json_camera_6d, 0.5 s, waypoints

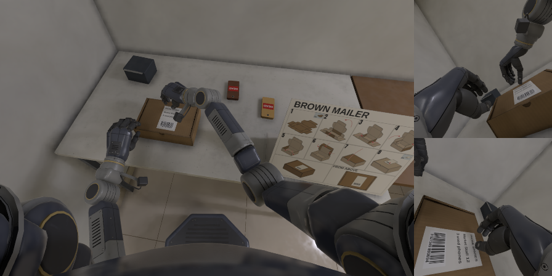R -159 -144 746, -34 23 91, -73 -68 -10, 16, tips 11 26 126, 21 56 125, 4 56 125, -13 58 122, -28 60 109. L -248 -31 641, 10 -42 90, -7 90 43, 19, tips 15 -30 124, 20 -63 126, 4 -63 125, -12 -64 121, -28 -66 110. Base. Head 0 60. Camera 680, 0 -50 -87
{"right": {"position": [-0.159, -0.144, 0.746], "rotation": [-0.598, 0.696, -0.398, -0.725, -0.681, -0.100], "gripper": 0.016, "thumb": [0.011, 0.026, 0.126], "index": [0.021, 0.056, 0.125], "middle": [0.004, 0.056, 0.125], "ring": [-0.013, 0.058, 0.122], "little": [-0.028, 0.060, 0.109]}, "left": {"position": [-0.248, -0.031, 0.641], "rotation": [0.993, 0.107, -0.058, -0.072, 0.900, 0.430], "gripper": 0.019, "thumb": [0.015, -0.030, 0.124], "index": [0.020, -0.063, 0.126], "middle": [0.004, -0.063, 0.125], "ring": [-0.012, -0.064, 0.121], "little": [-0.028, -0.066, 0.110]}, "base": [0.000, 0.000, 0.000], "head": [0.008, 1.050]}

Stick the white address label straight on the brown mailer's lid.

{"right": {"position": [-0.165, -0.100, 0.735], "rotation": [-0.589, 0.701, -0.402, -0.730, -0.675, -0.106], "gripper": 0.005, "thumb": [0.015, 0.037, 0.124], "index": [0.021, 0.057, 0.125], "middle": [0.004, 0.057, 0.125], "ring": [-0.013, 0.058, 0.122], "little": [-0.028, 0.060, 0.109]}, "left": {"position": [-0.248, -0.032, 0.640], "rotation": [0.993, 0.107, -0.057, -0.072, 0.900, 0.431], "gripper": 0.019, "thumb": [0.015, -0.029, 0.124], "index": [0.020, -0.063, 0.126], "middle": [0.004, -0.063, 0.126], "ring": [-0.012, -0.064, 0.121], "little": [-0.028, -0.067, 0.110]}, "base": [0.000, 0.000, 0.000], "head": [0.010, 1.050]}
